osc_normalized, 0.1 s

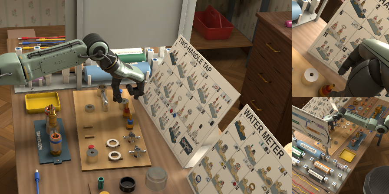R 703 278 95, 5 2 -100, 94 34 5, 26, tips 19 25 148, 20 87 150, 7 53 90, -13 49 80. Base. Camera 620 -978 929, 10 83 -55, 99 -6 9

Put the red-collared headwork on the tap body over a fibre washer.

[0.000, 0.000, -0.056, 0.000, 0.000, 0.000, 0.53, 0.000, 0.000, 0.000, 0.000, 0.000, 0.000, 0.006, 0.000, 0.004, 0.000, 0.000, 0.000, 0.000, 0.000, 0.000]
